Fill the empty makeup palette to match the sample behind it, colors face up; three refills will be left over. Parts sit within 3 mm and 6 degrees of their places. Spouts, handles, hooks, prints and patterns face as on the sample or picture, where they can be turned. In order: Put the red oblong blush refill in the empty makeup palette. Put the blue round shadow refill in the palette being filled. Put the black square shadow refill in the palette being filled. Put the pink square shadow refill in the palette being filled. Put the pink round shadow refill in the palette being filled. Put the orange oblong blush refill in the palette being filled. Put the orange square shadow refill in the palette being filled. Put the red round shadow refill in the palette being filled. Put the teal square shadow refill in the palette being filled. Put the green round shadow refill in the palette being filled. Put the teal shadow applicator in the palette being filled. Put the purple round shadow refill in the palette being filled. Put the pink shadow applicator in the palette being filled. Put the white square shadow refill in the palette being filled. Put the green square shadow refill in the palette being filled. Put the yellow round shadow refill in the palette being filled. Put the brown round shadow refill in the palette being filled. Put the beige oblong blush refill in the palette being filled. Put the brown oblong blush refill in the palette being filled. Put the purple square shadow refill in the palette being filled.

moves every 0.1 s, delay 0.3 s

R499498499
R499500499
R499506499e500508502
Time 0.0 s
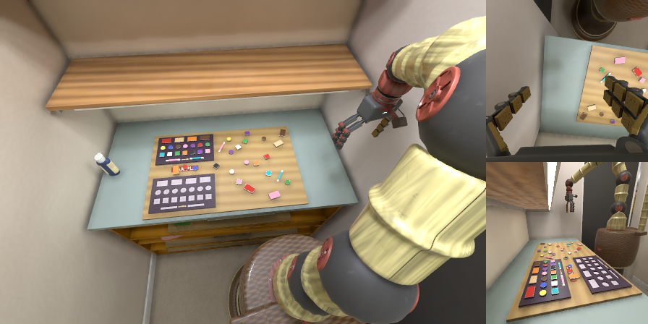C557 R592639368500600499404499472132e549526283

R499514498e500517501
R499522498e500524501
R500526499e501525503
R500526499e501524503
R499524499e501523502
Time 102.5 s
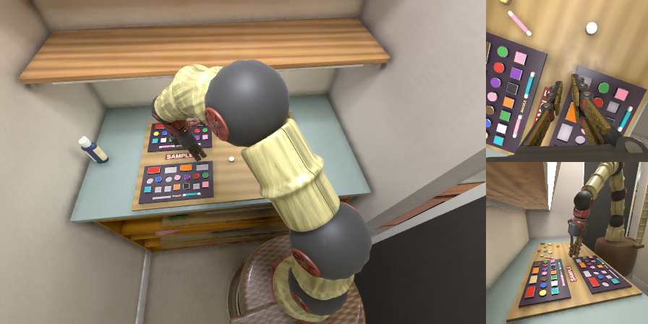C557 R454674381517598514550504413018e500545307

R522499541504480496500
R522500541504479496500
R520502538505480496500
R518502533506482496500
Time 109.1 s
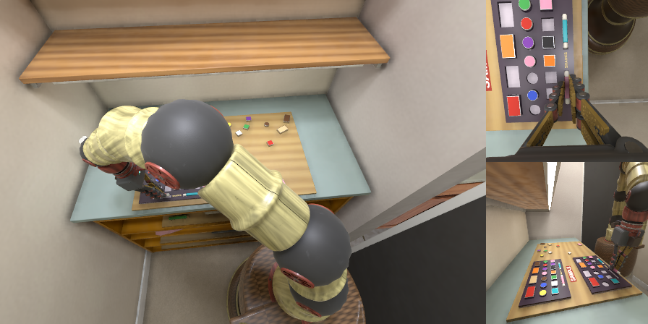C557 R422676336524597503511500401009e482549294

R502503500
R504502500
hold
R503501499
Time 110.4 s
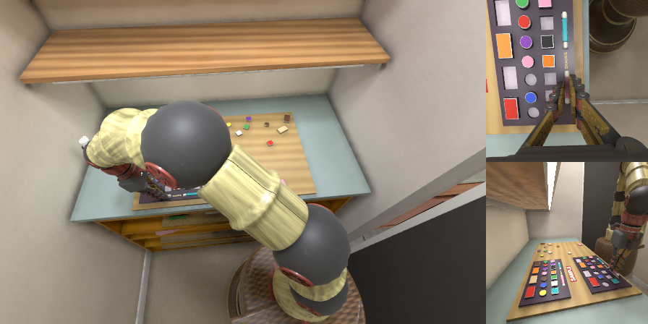C557 R422679336524597503511500401009e482550294

R503501500
R503500499
hold
hold
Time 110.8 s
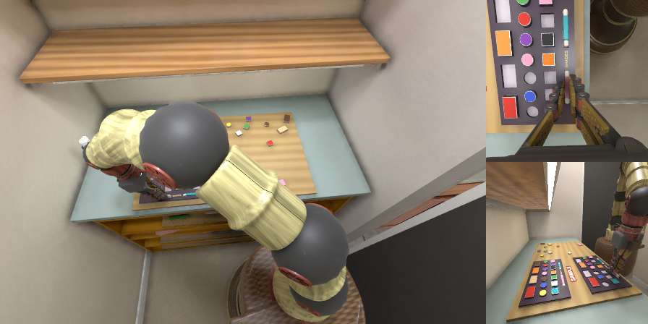C557 R422680336524597503512500401009e481550295

R502499499
hold
hold
R502499499500500500508
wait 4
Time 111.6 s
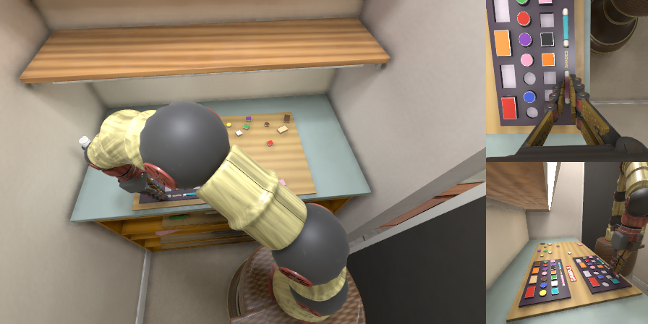C557 R422680336523597503512500401009e481550295

hold
R501498500
R501498500
R501495500
R501489499
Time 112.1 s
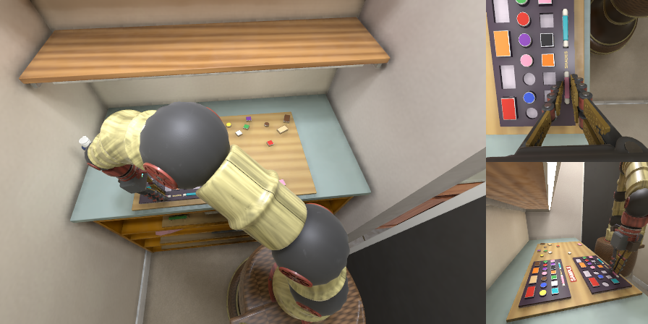C557 R422680336523597503512500401015e481550295

R503483502501499500500
R507480506501498500500
R515483514501496499521
R523490524501495498500
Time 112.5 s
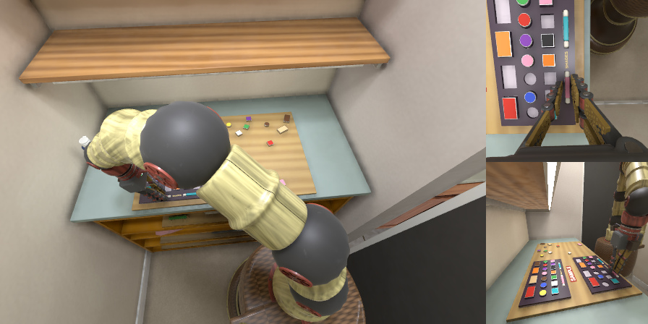C557 R422679336524597503512500401017e482550295

R531496533501494498500
R537498539502493498500
R540498542502492497500
R541498543502492497500
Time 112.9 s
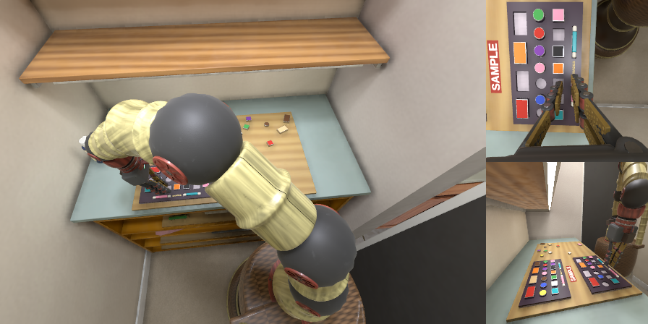C557 R427673342524597505517501401017e486547295

R540499543502493497500
R540499544503493497500
R540499544503493496500
R541498543502492496500
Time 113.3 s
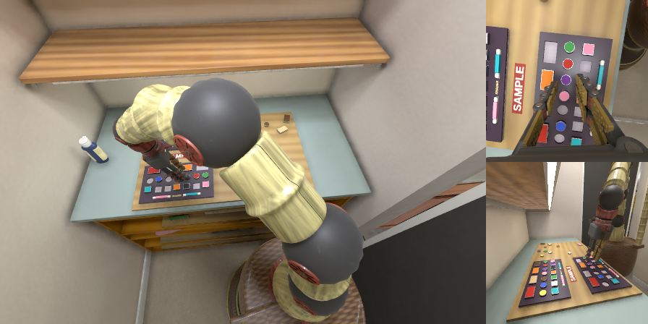C557 R439673356526596508526501403036e492546300

R541498543502492496500
R541498544503492496500
R540498544503492496500
R540498543502492496500
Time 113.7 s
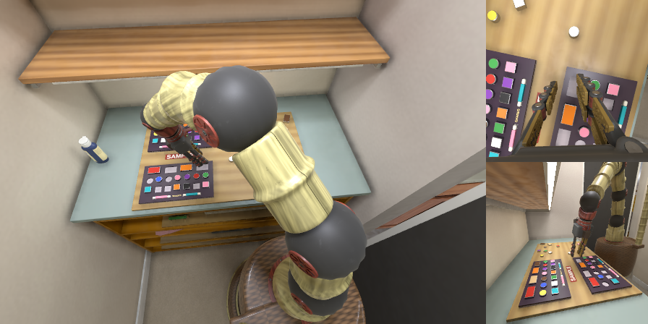C557 R455674374529595513535502406038e497546306

R540499543502493496500
R541501543502493496500
R538503541503493496500
R533503536505493497500
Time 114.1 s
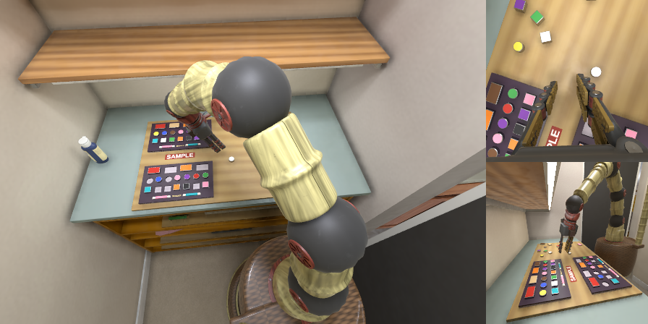C557 R473673393532593519546502411038e502547313

R526503527506494497500
R518503517505495498500
R510502509
R504501503502499499500
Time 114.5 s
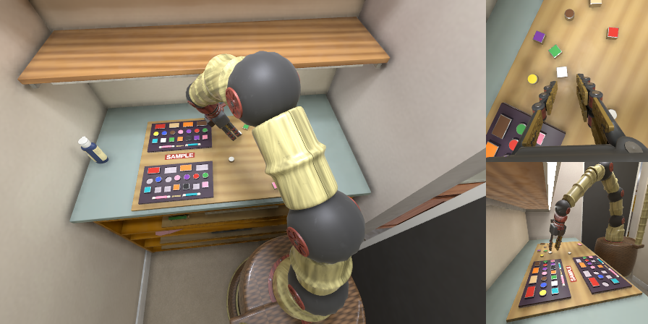C557 R487675410535591524555502416038e507550319

hold
R500498499
hold
hold
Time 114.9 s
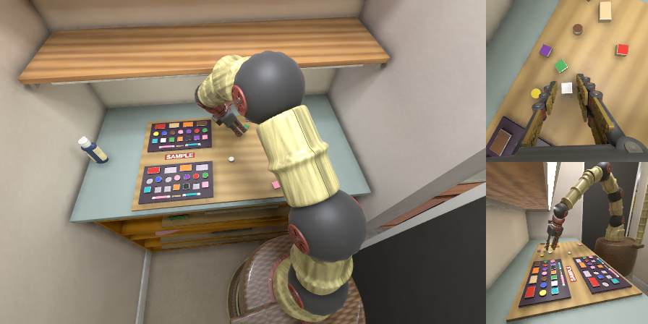C557 R492676415535589530558504419038e508551321

hold
R501503500499500502500
R501506501498500503500
R502509501496500503500
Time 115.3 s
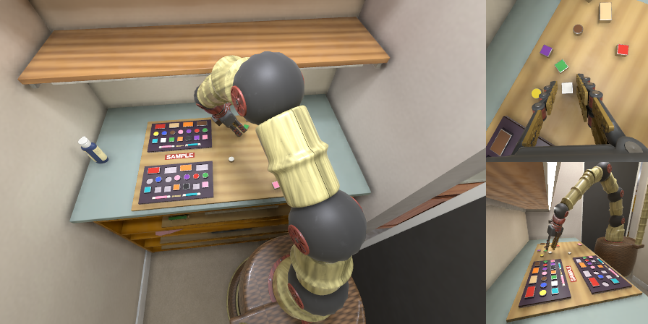C557 R492676415536588530558504419038e508551321

R502509500496500501485
R501508499496500500500
R501504499497500500500
R501500500
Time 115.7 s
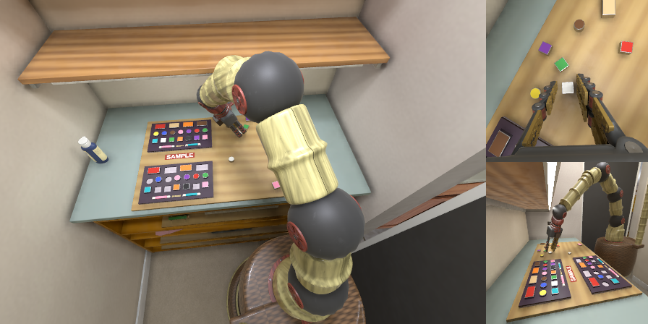C557 R492679415533591527558503419038e508552323

hold
hold
R501498499500500500488
hold
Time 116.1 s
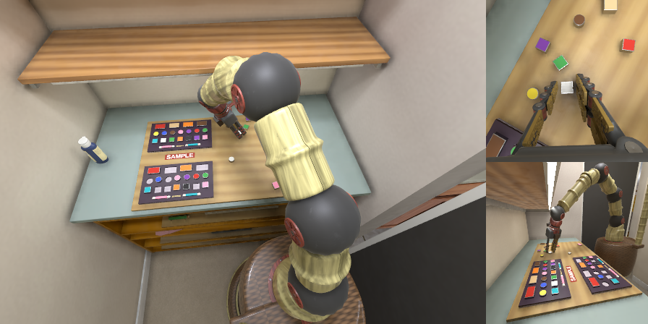C557 R492681415533591524558500419036e508553325

hold
R501499500500500500492
R501497499
R501492499503500500500
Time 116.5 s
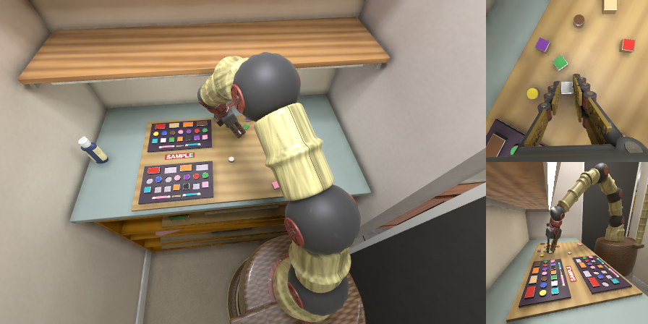C557 R492681415533591524558500419024e508553325

R501485498506500501500
R497480494507501501500
R492480488505502502500
R481485481500504502500
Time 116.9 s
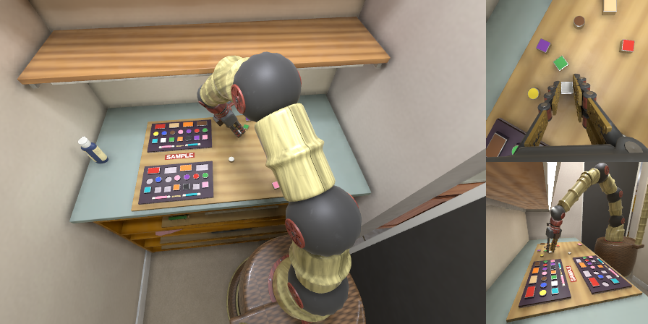C557 R492680415533591526558502419024e508553324

R473492475495506502500
R465497468492507502500
R460499463493508502500
R458498460495508502500
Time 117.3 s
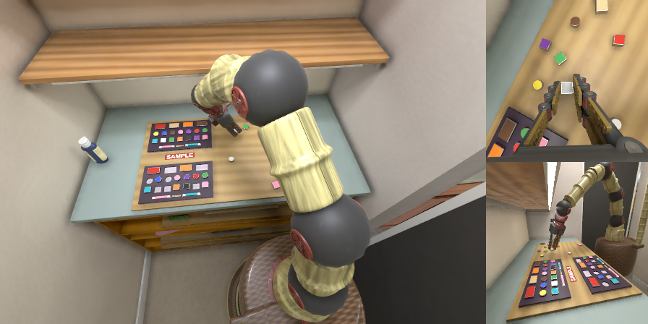C557 R486674410532590529555507417024e508548318

R458498459497508502500
R458499459498508503500
R458499459499508503500
R458499459499508503500
